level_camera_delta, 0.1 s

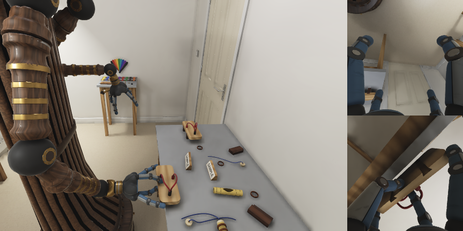R -24 722 663, 98 3 18, 3 -100 0, 13, tips 0 -16 178, 127 0 171, 0 17 179, -122 0 174. L -343 567 1289, 19 94 29, -94 8 34, 195, tips 0 110 179, 110 0 179, 0 -110 179, -110 0 179. Base. Camera 757, 3 45 89, 100 -6 0

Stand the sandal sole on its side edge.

R507482500497500514487t500524484i491500505m500466475r505500502 Lm500500500 B500500500
